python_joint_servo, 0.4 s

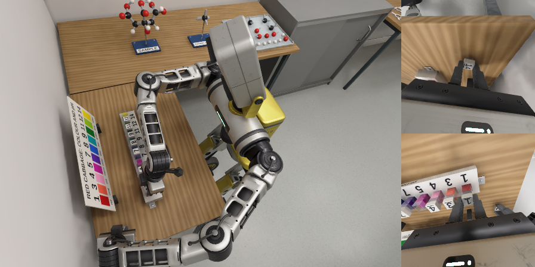R joints 101 -5 -96 82 -91 84 -94, 428 106 85, 21 0 -98, -1 100 0, 23. L joints 95 34 -112 55 -47 76 -91, 557 205 26, -11 -44 -89, 97 -24 0, 23. Torso joints 304. Base. Camera 461 401 950, -30 -45 -84, -92 38 13
right.servo_j([1.758, -0.079, -1.676, 1.424, -1.582, 1.463, -1.642])
right.gripper.move(0.023)
left.servo_j([1.658, 0.589, -1.956, 0.968, -0.825, 1.318, -1.597])
left.gripper.move(0.023)
torso.move(0.304)
base.move(0.000, 0.000, 0.000)

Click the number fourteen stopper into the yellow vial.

right.servo_j([1.766, -0.079, -1.668, 1.421, -1.571, 1.473, -1.646])
right.gripper.move(0.033)
left.servo_j([1.660, 0.589, -1.957, 0.967, -0.828, 1.320, -1.595])
left.gripper.move(0.013)
